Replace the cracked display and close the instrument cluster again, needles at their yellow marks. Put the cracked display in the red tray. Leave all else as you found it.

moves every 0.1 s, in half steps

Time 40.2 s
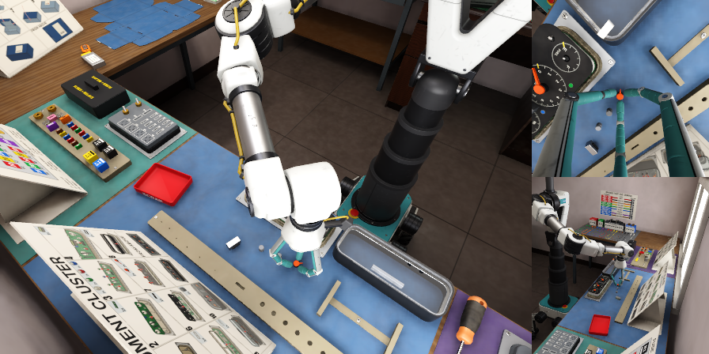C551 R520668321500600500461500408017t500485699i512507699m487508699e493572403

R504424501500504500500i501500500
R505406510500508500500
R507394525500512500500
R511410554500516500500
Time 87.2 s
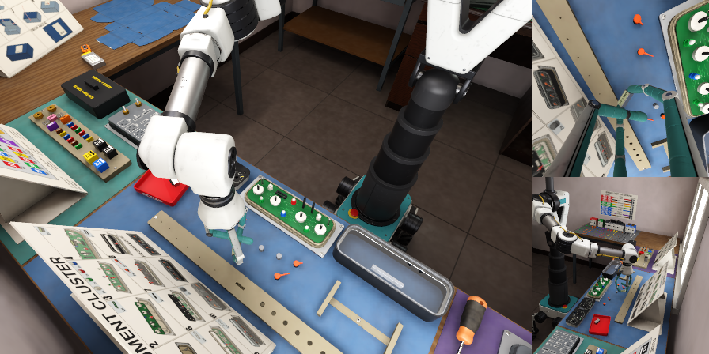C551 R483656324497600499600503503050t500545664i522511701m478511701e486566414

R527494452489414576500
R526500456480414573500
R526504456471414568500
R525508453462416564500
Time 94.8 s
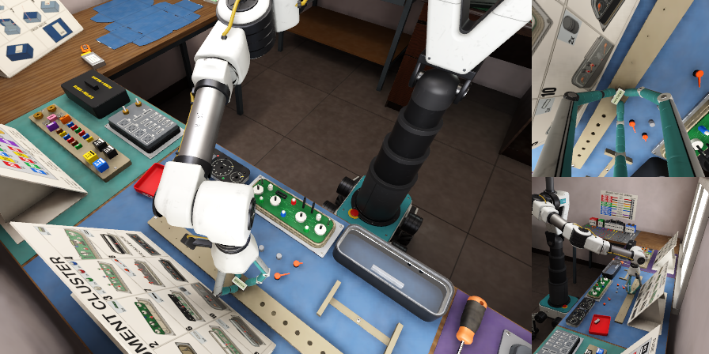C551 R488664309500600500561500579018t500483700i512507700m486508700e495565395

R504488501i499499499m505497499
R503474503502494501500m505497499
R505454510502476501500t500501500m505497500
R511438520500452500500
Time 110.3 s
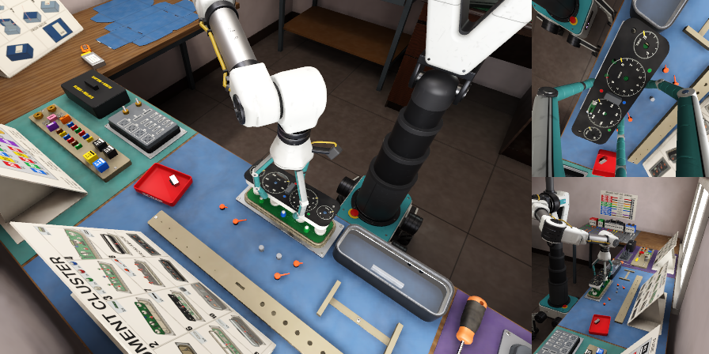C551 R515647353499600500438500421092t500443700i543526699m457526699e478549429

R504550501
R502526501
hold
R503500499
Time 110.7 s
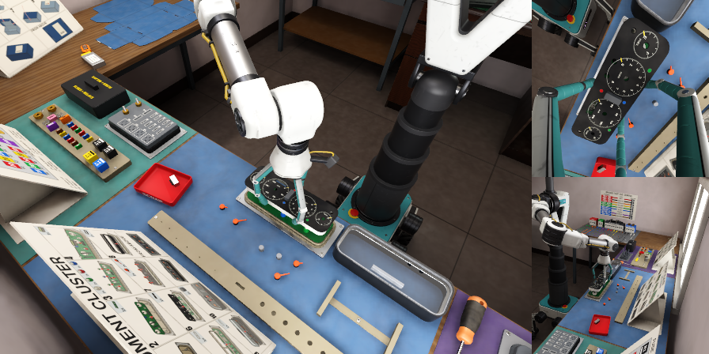C551 R515654353500600500438500421092t500443700i543526699m457526699e479552428

hold
hold
R504506501
R503516503
R503526503
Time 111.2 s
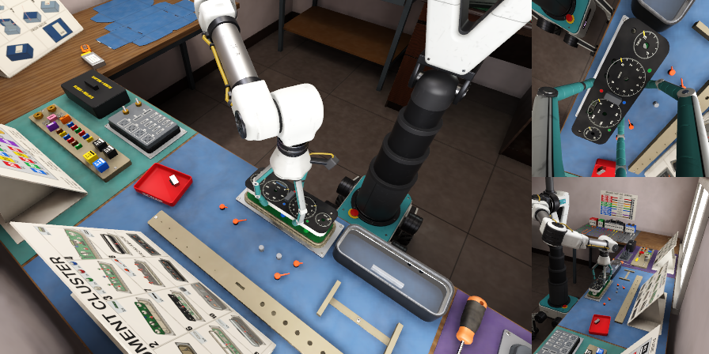C551 R515655353500600500438500421092t500443700i543526699m457526699e479553428

R504532501
R504534501
R504532501
R502522501
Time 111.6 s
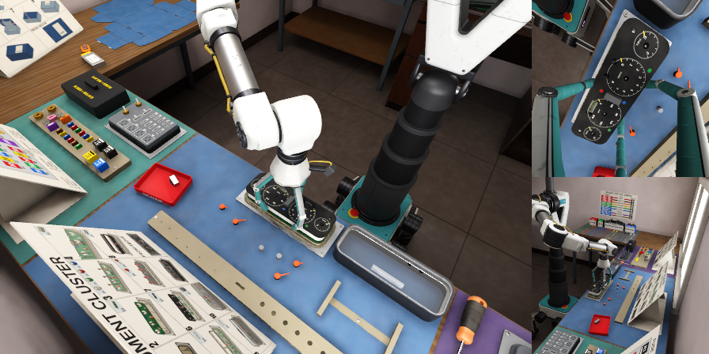C551 R515661353500600500438500421092t500443700i543526699m457526699e479556427

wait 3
R504498501t500507500i498495500m501495500
Rt500502500i499498500m500498500
Rt500499500i501500500m499500500
Rt500499500i501501500m499501500
Rt500499500i502501500m498501500
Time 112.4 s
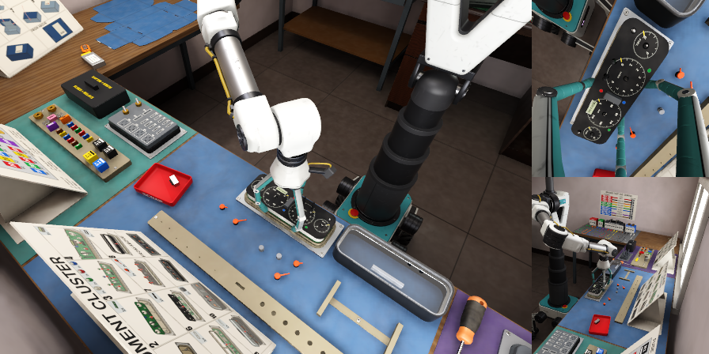C551 R515662353500600500438500421096t500441700i544527699m456527699e480556427

Rt500498500i503501500m497501500
Rt500495500i507503500m493503500
Rt500489500i513506500m488506500
Rt500487500i515508500m486507500
Rt500492500m490505500
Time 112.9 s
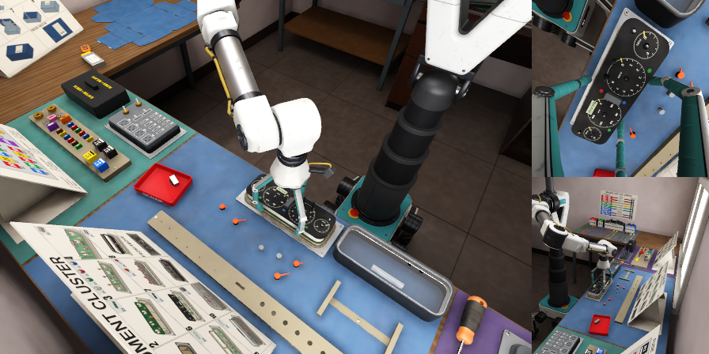C551 R515662353500600500438500421122t500429700i557533700m443533700e480556427

Rt500499500
hold
R502492501
R502466501
R503442499
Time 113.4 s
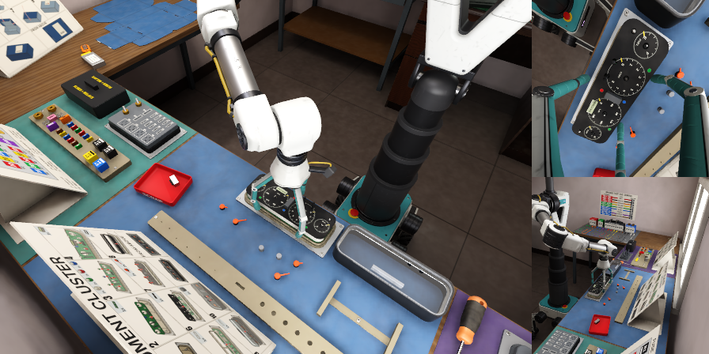C551 R515661353500600500438500421130t500428700i562536699m439536700e479556427

R503446499
R504468501
hold
hold
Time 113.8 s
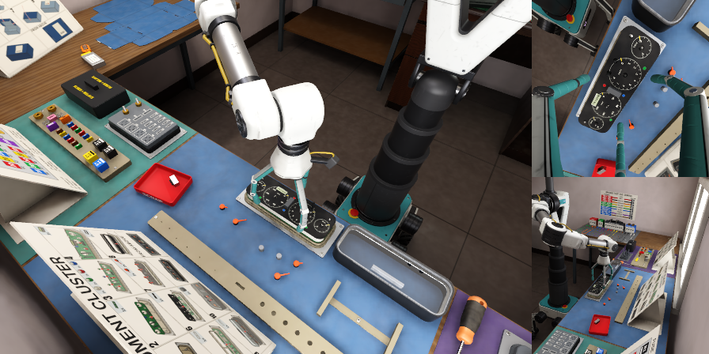C551 R515654353500600500438500421130t500428700i562536699m439536700e479553429

R503496499
hold
hold
R503486499t500502500i498498500m502499500e499490502
R504474495500498500500t500508500i493496500m507496500e501486498
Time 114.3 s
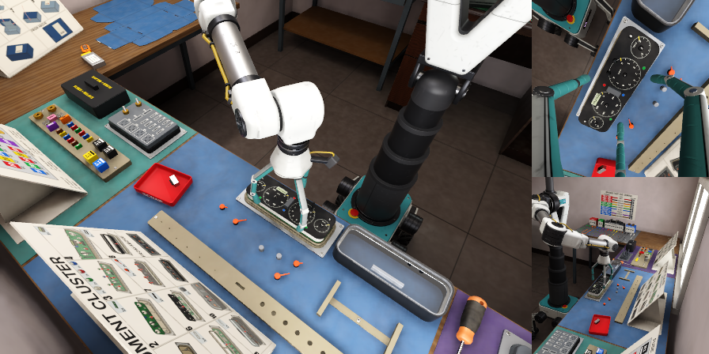C551 R515653353500600500438500421127t500430700i561535699m440535700e479553428

R506464479500496500500t500511500i490494500m510494500e502484486
R510462461500492500500t500511500i489494500m510494500e504486472
R512468441500490500500t500511500i489494500m510494500e511490451
R514476427500486500500t500511500i489494500m510494500
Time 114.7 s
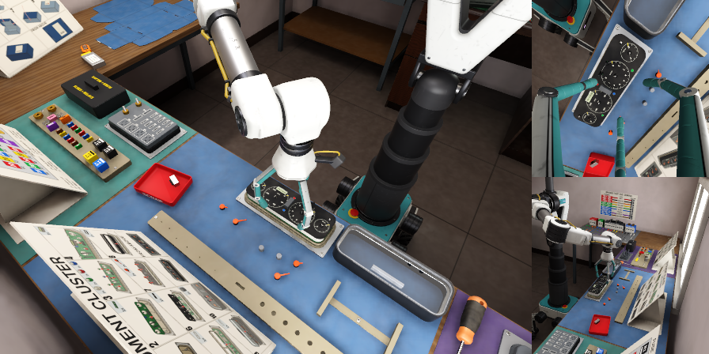C551 R516648346500600500442500419095t500445700i546527699m453527700e479550424

R517486417500484500500t500512500i490494500m510494500
R519494412500482500500t500512500i490494500m510494500
R518508414500482500500t500512500i490494500m510494500
R517522417500482500500t500512500i490494500m510494500
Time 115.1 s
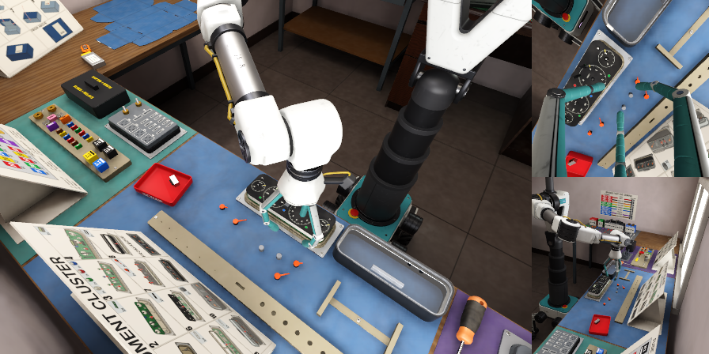C551 R519648331500600501451501413064t500461700i533519699m466519700e484550411

R515540429499484502500t500512500i490494500m510494500
R512556441499484502500t500512500i490494500m510494500
R509564459497486501500t500510497i488493497m512493497
R508564475498488499500t500502500i499499500m501499500
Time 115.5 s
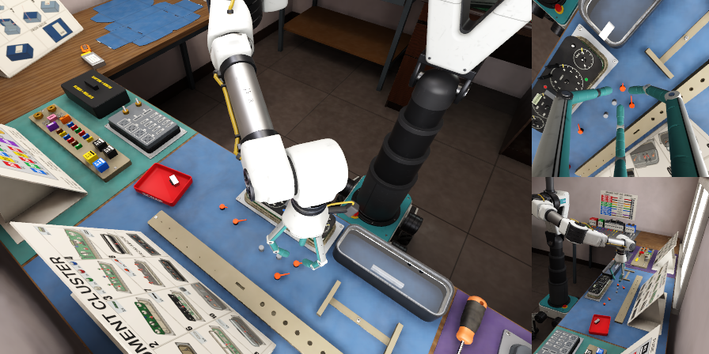C551 R520657321500600501459501409033t500476698i520511698m480511698e489556400

R504554489t500504499i496498499m504498499
R504542495t500516496i482490494m518489494
R503526499499498502500t500499501i500500501m500500501
Ri507504503
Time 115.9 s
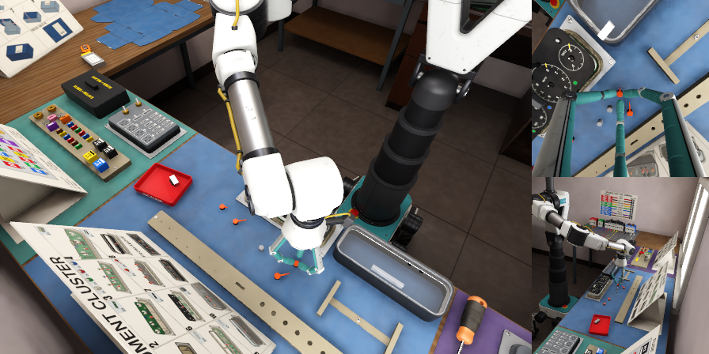C551 R520664320500600501461501408022t500481698i514508698m485508698e492560399

hold
hold
hold
R502504501498508499500t500504500i497498500m503499500
R502510501498516499500t500506500i495497500m505498500
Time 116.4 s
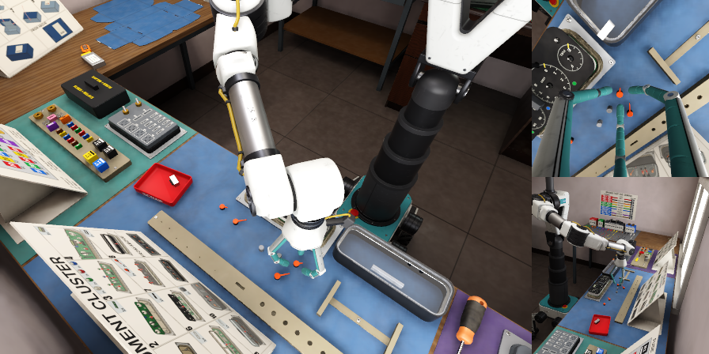C551 R520665320500600500460500408035t500476700i521512700m480512700e492561399

R502516501500516500500t500506500m505497500
R502516501t500506500i495497500m504497500
R503512499t500506500i495497500m504497500
R502506501t500506500i495497500m505497500
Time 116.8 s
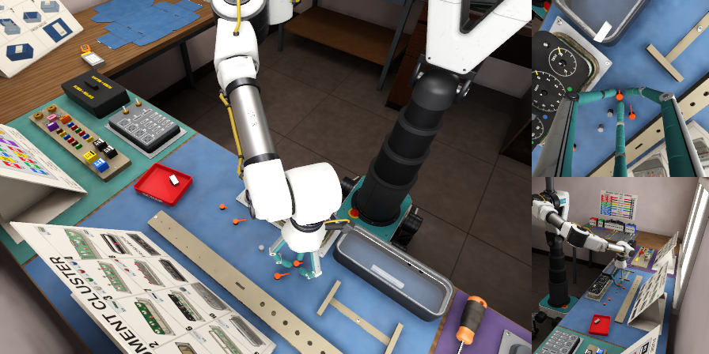C551 R520668320500600500454500411019t500485700i514508700m486508700e492562398

Rt500506500i495497500m505498500
Rt500506500i495497500m505498500
Rt500501500i495497500m501499500
Rt500503499i497498499m503497499
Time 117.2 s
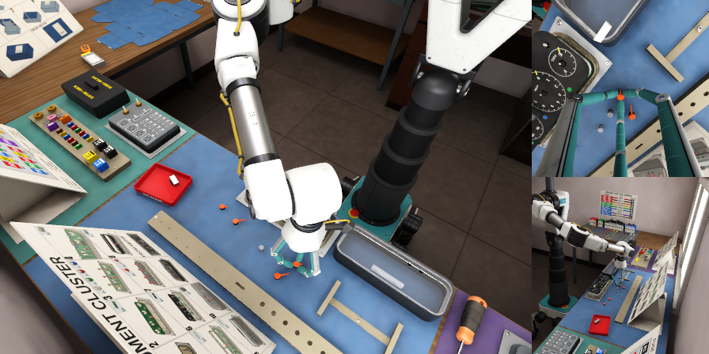C551 R520668320500600500454500411011t500489700i510506700m489507700e492562398

Rt500507497i492496496m508495496
Ri493497497
Rm508496497
R502498501i494496498
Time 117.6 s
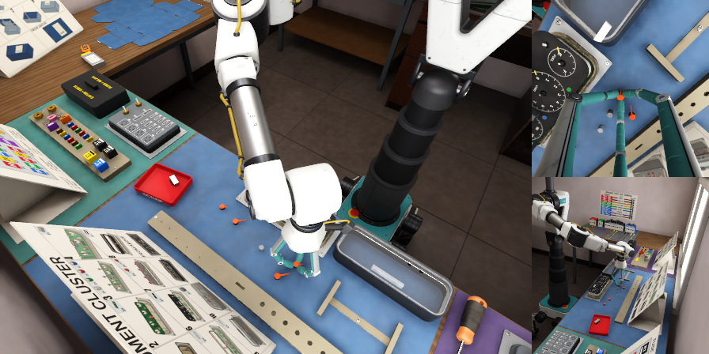C551 R520668320500600500454500411009t500490699i509506699m489507699e492563398

R502488501
R503472503500498500500
R506446506
R514426515500496500500
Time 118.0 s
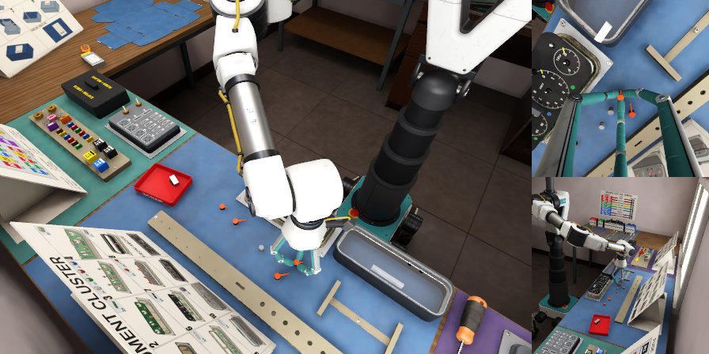C551 R520664321500600500455500411009t500490699i509506700m490507699e491561399

R532418537500494500500
R550426561500492500500i493495497m506494497
R565448581500492500500
R569474588500492500500e478480537
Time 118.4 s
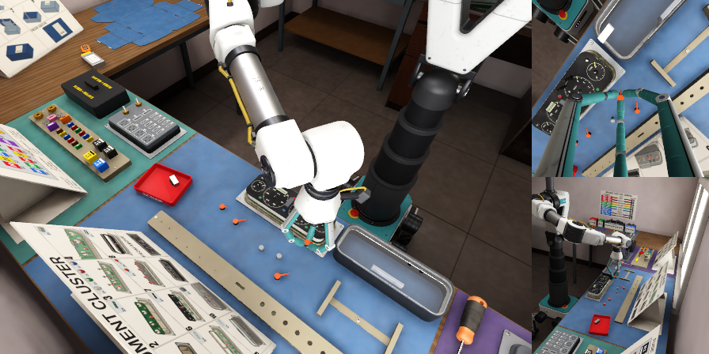C551 R527652329500600499458499409009t500490699i509506699m489507699e487554404

R561500575502494501500
R544516555
R526516531503498499500
R512510514
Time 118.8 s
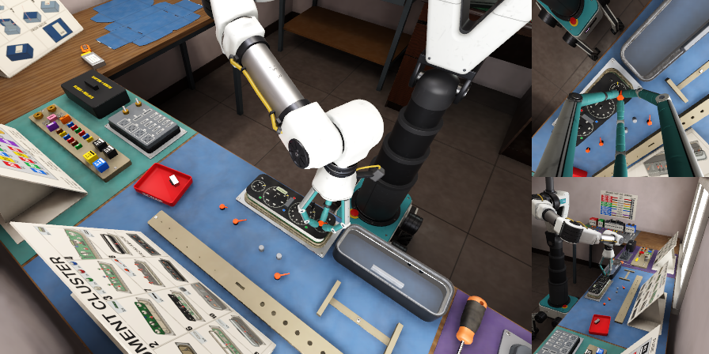C551 R535653339500600500461500408009t500490699i509505699m489507699e485553408

hold
hold
hold
R504500501500490500500
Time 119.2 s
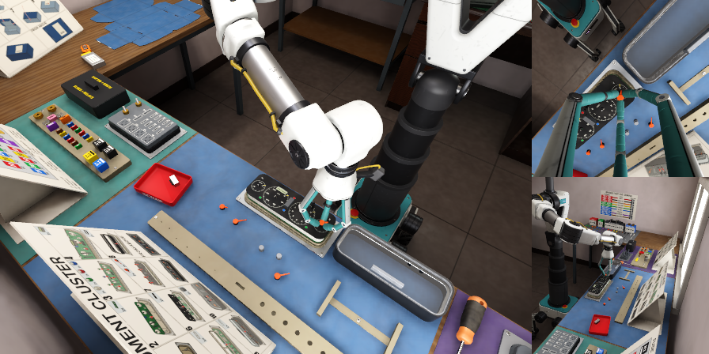C551 R536654340500600500461500408009t500490699i509506699m489507699e485554408

R503502503499480502500
R503504503499476502500
R504506501500476500500
R504508501500482500500
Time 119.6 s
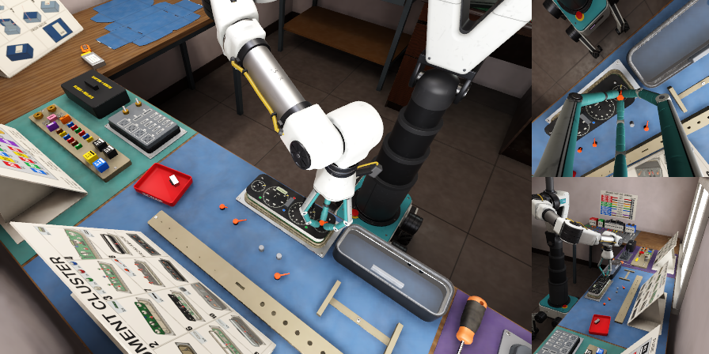C551 R536655340500600500472500404009t500490699i509506699m489507699e486554408

R502512501
hold
R502506501
hold
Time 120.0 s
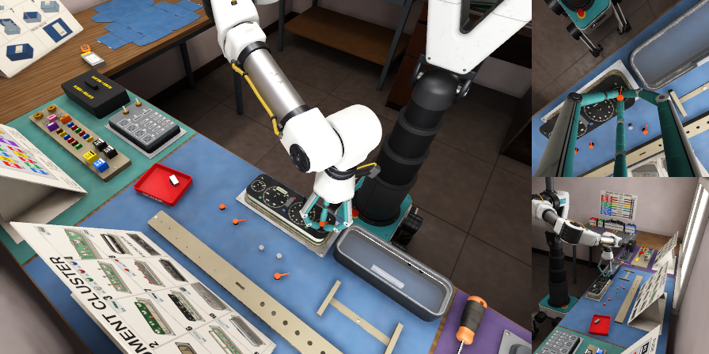C551 R536657340500600500476500403009t500489699i509505699m490506699e486555408

hold
Rt500505499i496497498m504496499
Rt500502500i499499500m502499500
Rt500499500i501500500m499500500
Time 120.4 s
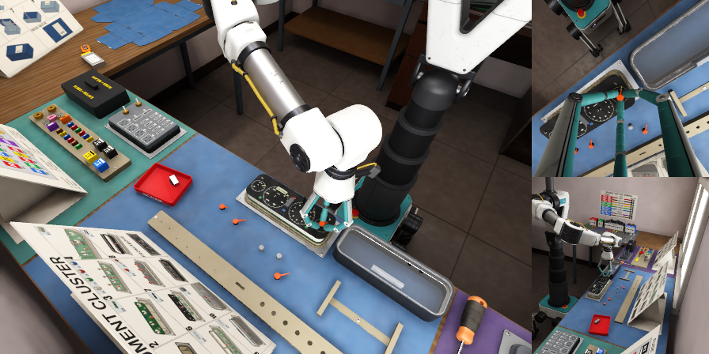C551 R536656340500600500476500403010t500489700i509506699m489507699e486555407

Rt500499500i501501500m499501500
Rt500498500i501501500m498501500
Rt500497500i502501500m498501500
Rt500496500i503502500m498501500
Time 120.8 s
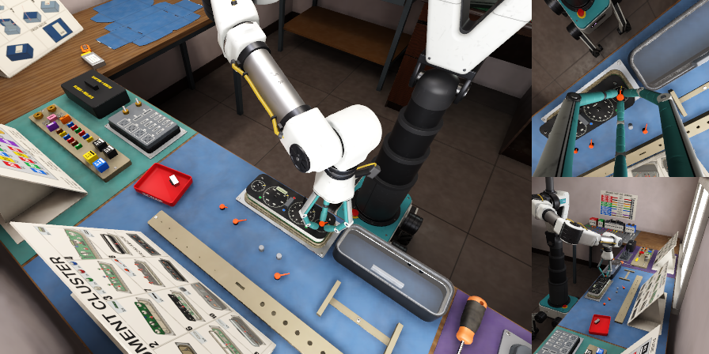C551 R536657340500600500476500403015t500487699i511507699m487508699e486555408

Rt500496500m499500500
Rt500496500i502501500
hold
R502496501
R502480501m500500499
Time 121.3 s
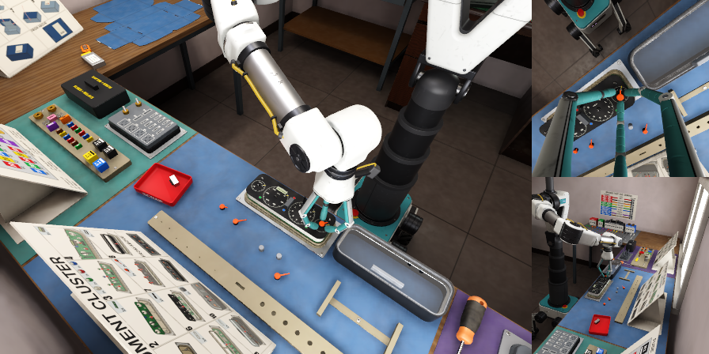C551 R536657340500600500476500403019t500483699i513508699m487508699e486555408

R502464501t500501500
R504464501i501500500m499500500
R504478501
hold
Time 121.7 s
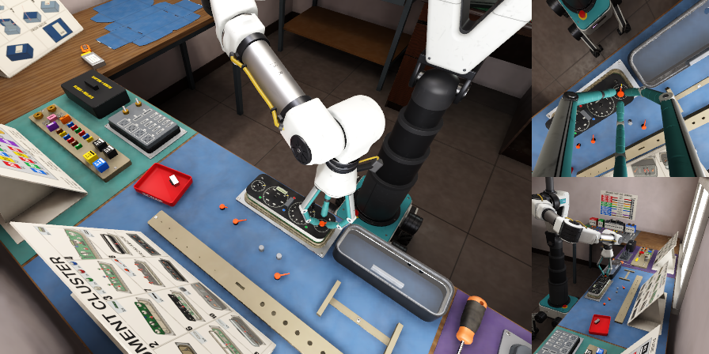C551 R536652341500600500476500403020t500483699i514508699m486508699e485552408

hold
hold
R490488486500504500500t500494500i506503500m494503500
R472480468500508500500t500492500i508504500m493504500
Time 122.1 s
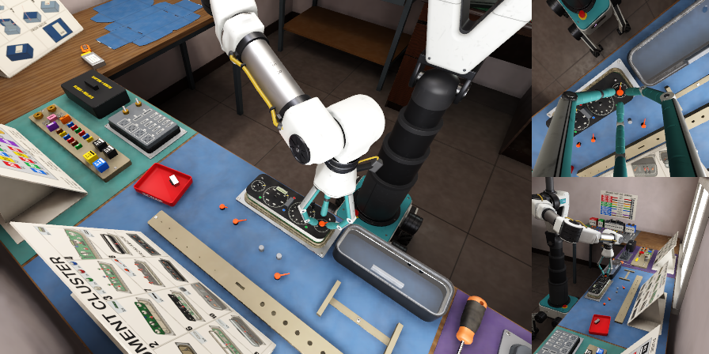C551 R535651339500600500475500403027t500480699i517510699m483510699e485552408

R447480442500516500500t500493500i506504500
R427486419500524500500
R412498404500530500500
R407512400500534500500
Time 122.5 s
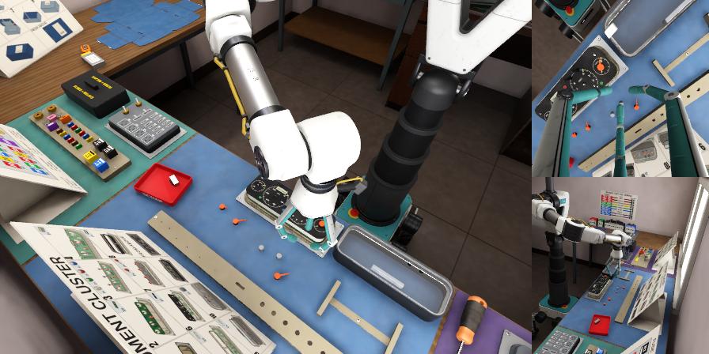C551 R522649326501600501462501407037t500475699i521513699m479512699e487552405

R415538409499534502500
R427562423499532502500
R451576449497524501500
R473572471497518501500
